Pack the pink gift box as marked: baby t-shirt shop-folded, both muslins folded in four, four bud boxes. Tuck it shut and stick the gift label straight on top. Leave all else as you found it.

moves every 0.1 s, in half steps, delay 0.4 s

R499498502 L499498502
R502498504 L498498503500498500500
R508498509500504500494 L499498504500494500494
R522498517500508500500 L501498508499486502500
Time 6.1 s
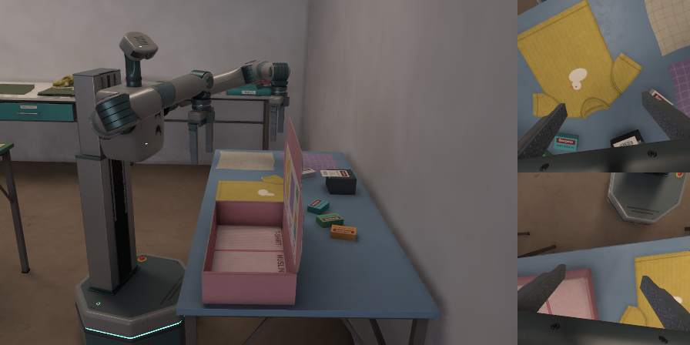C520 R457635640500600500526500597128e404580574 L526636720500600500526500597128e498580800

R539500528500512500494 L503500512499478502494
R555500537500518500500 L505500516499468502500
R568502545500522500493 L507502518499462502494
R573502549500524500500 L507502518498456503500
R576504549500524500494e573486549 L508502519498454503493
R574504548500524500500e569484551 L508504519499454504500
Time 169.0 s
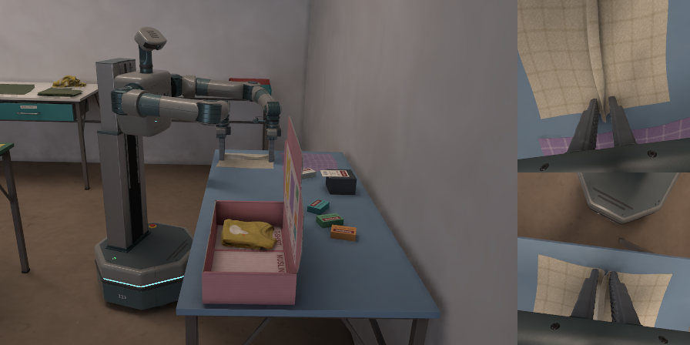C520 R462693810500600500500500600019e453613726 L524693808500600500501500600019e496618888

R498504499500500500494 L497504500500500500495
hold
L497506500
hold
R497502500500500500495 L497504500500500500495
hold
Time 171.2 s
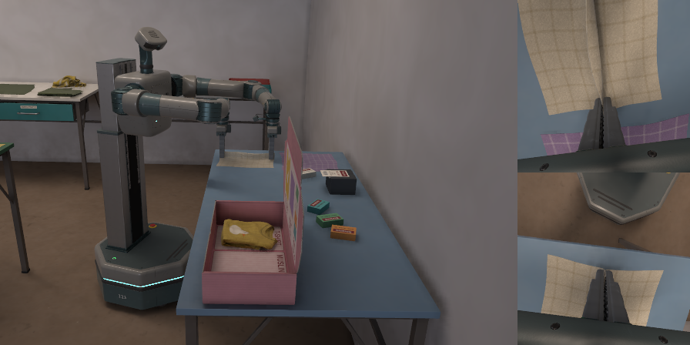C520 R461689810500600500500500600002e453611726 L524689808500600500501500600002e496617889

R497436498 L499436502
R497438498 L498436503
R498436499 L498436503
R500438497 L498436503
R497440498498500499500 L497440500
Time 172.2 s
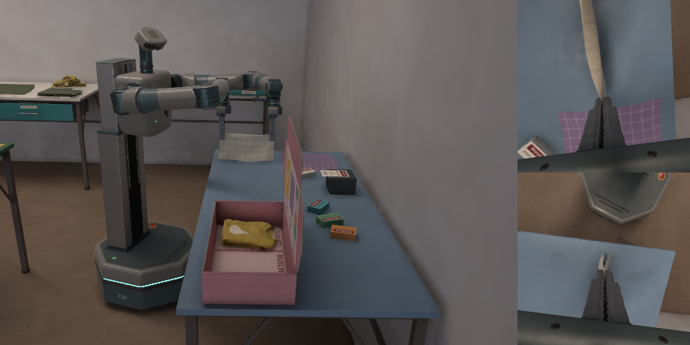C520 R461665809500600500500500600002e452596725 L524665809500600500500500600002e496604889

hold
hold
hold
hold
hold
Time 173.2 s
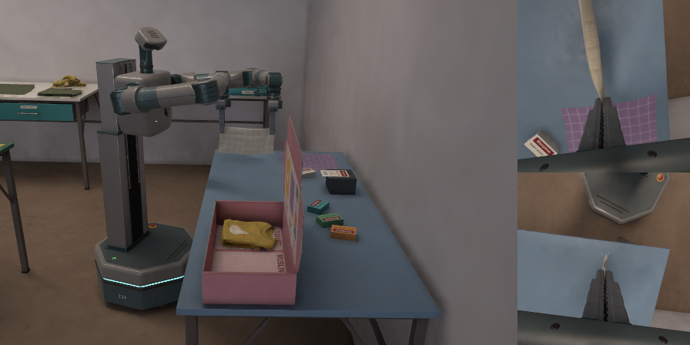C520 R462658809500600500500500600002e451590725 L524658810500600500500500600002e496600889

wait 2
R499498502 L498498503
R498498506 L498498506
R497498513 L497498513
R496498522502500501500e506498515 L497498520
R497498530503500500500 L497498530503500500500
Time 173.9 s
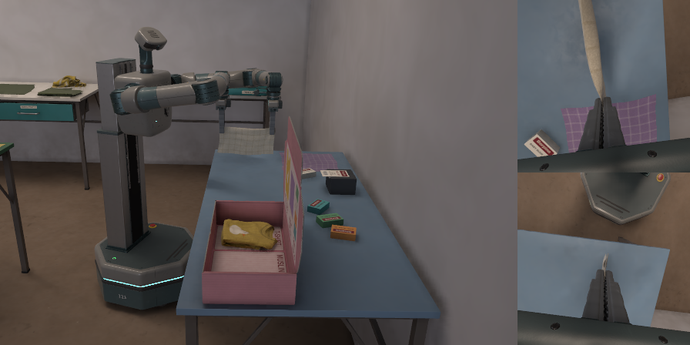C520 R462658809500600500500500600002e451591725 L524658810500600500500500600002e496600889

R496500538 L496498538
R497500546506500499500 L496498545504500501500
R496502550 L496498550504500501500
R497502553507500501500 L497500553507498501500
R495506552507500501500 L497502553507498501500
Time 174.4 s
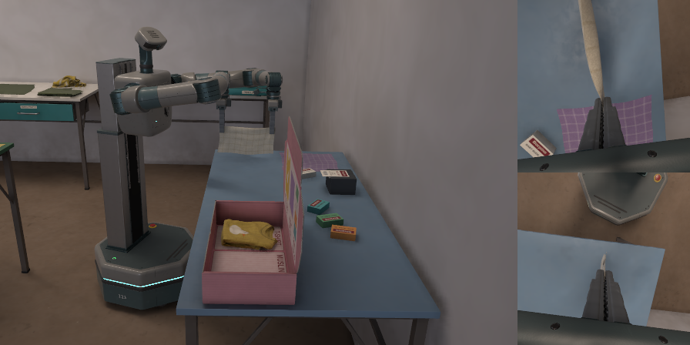C520 R461658812500600500500500600002e452590727 L524658813500600501500499600002e495600892

R496512548513500500500 L497506546511500499500
R495522539516500499500 L496514538516500499500
R496532528520500500500 L496526528520500500500
R496538515523500500500 L496536515523500500500e506502466
R498538499524500501500 L498538499524500501500e506492449
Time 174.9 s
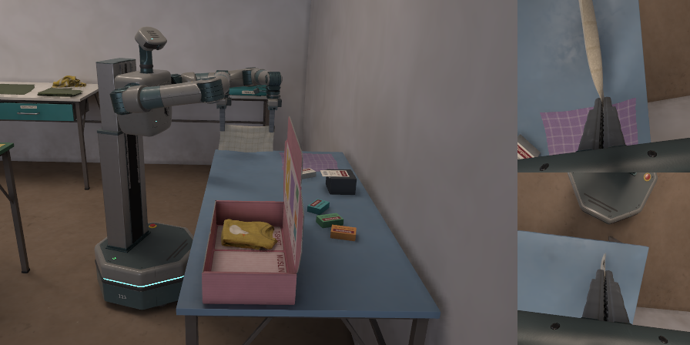C520 R461659823500600504500496600002e454591735 L524659824500600505500495600002e494600899

R498532483526500500500 L498532483526500500500e507482429
R499524469523500500500 L499522469523500500500e507482416
R496518459522500502500 L498518460521500499500e504480410
R497518458520500500500 L497516458520500500500e501478404
R497518458520500500500 L497518458518500499500e499490406
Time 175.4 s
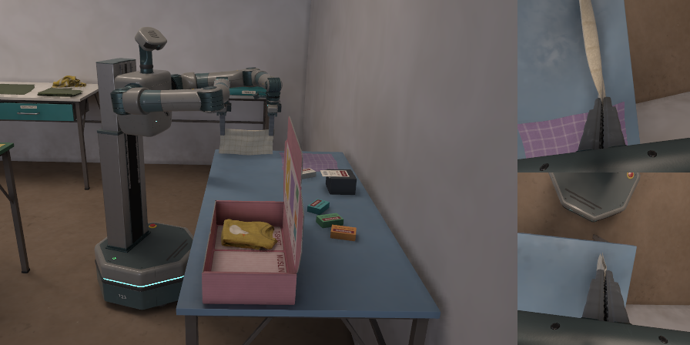C520 R461666827499598518500482598002e455600732 L524665828499598519500481598002e495600897

R499524459517500501500 L499522459517500501500e497504412
R499526462514500501500 L499526462516500499500e497516419
R500530464514500501500 L500530464516500499500e493510421
R499534466514500501500 L499534466514502498500e491504417
R497534468516500499500 L497534468514502498500e490510419
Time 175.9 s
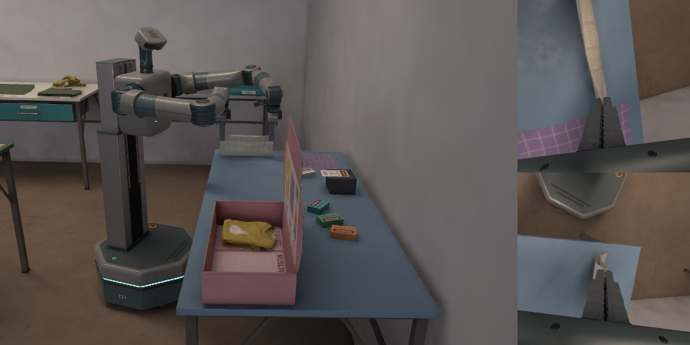C520 R461670819499594533500467594002e448611715 L524669820499594533500467594002e495595879

R497536468516500499500 L497534468514500498500e488520420
R499536469514500498500 L499534469513500500500
R499536469513500500500 L500536470513500500500
R499536469513500500500 L500534470513500500500
R499534469514500501500 L499534469516500499500
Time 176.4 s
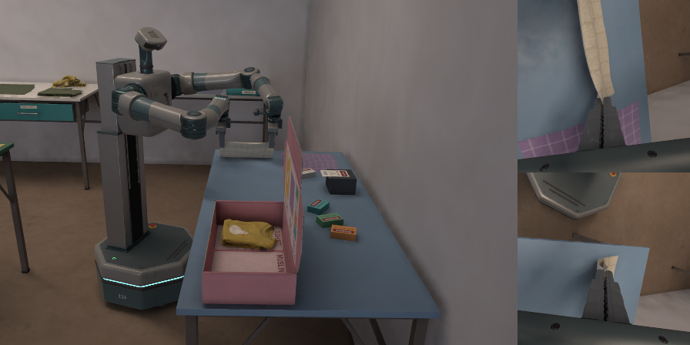C520 R461677812498590543501457590002e440621703 L524676813499590543500457590002e494597863

R499532466514500501500 L499532466516500499500
R500530464514500501500 L498530463514502498500
R500528464513500500500e451528462 L499526466513502500500
R500524467513500500500 L499522469511502499500
R498518473510500500500 L498520473510500500500
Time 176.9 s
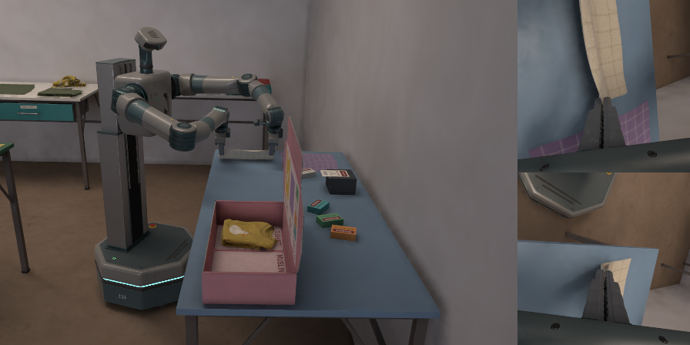C520 R462685805498585552501448585002e431631693 L524684806498585552500448585002e492603848

R499514479507500501500 L499514479508500499500
R499510484 L499510484
R500506490503500500500 L499506492
hold
hold
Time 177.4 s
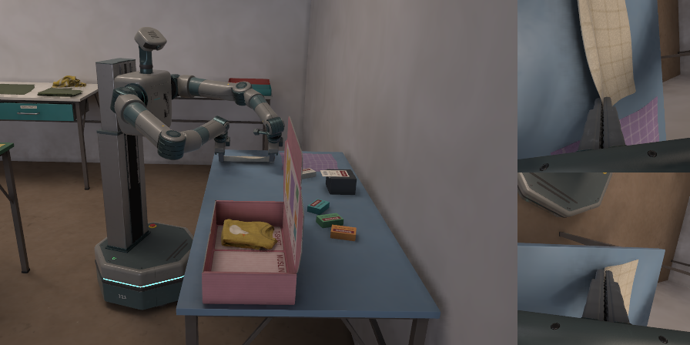C520 R462690798498580560501440580002e421637685 L524689799498580560501440580002e486611832

hold
hold
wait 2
R499498504 L498498506
L498498506502500501500
hold
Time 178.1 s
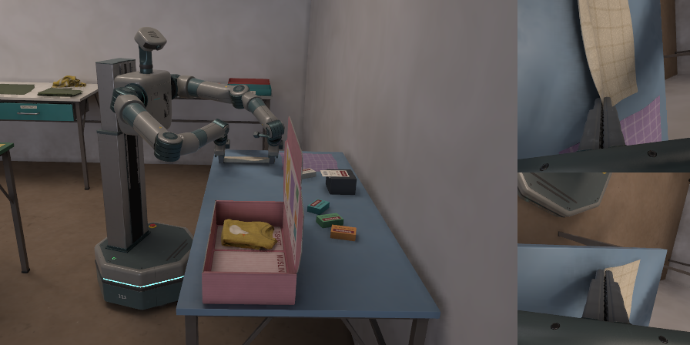C520 R462691796498579561501439579002e418638683 L524691797498579561501439579002e483614827

hold
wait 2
R497496500500500500510 L496494499498500499510
R498492496497500500519 L494490495496500499519
R499490482490502500500 L494486485491500498500
R500488470484502501507 L494486475486500499506
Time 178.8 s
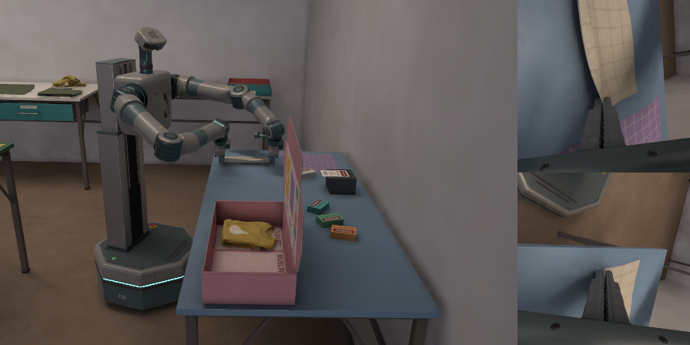C520 R462691796498579561501439579002e418638683 L524691797498579562501438579002e483615826

R501482463477502500500 L497480468478500498500
R500476464473500499507 L497474468473500499507
R498466473468500498500 L500464474470500500500
R499456482467500500508 L501456483469500501507
R500448487467500500500 L500448487470498500500
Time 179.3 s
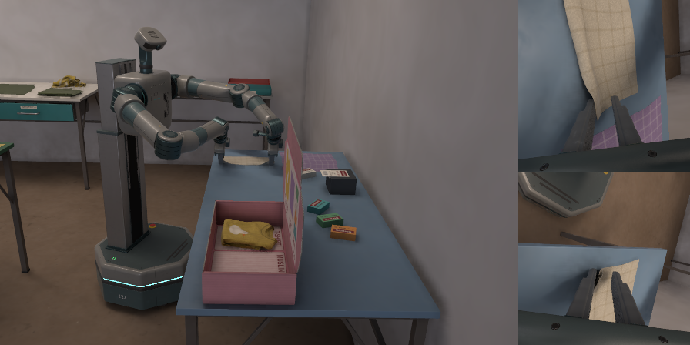C520 R462690794498581559501442581027e418636683 L524689795498581558501442581027e483613827

R500444490470500500507 L498444493470498500508
R498442496473500499500 L497442498473500499500
R498442503474500500508 L498442503473500499508
R499444512476500499500e546430546 L497442510474500500500
R498446519476500499507 L498444519476500502506
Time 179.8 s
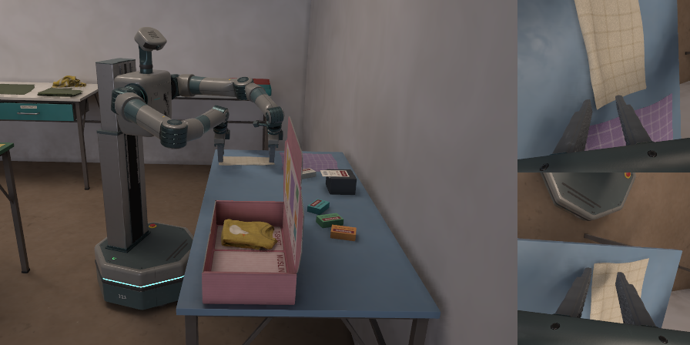C520 R462683788499591541501459591042e424624686 L524682789499591541501459591041e488605837

R499448524477500500500 L498446526477500500500
R496450528479500501504 L498450529480500500505
R498456529482500501500 L497454530480500500500
R496462528483500499500 L496460528484500501500
R498472522 L496470522487500500500
